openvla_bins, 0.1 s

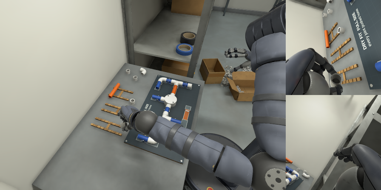R 474 -171 897, -85 27 45, -51 -63 -59, 96, tips 15 -12 123, 21 106 124, 4 106 125, -13 107 122, -28 104 102. L -76 125 695, -52 58 63, 1 74 -68, 10, tips 15 -29 124, 16 -63 125, 7 -45 63, -10 -43 56, -22 -42 51. Camera 700, -1 -68 -73

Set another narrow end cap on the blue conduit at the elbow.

128 128 128 128 128 128 255 128 128 128 128 128 128 128 128 128 128 128 128 128 128 128 136 132 132 130 130 150 0 128 128 128 128 128 128 128 128 128 128 128 128 128 128 128
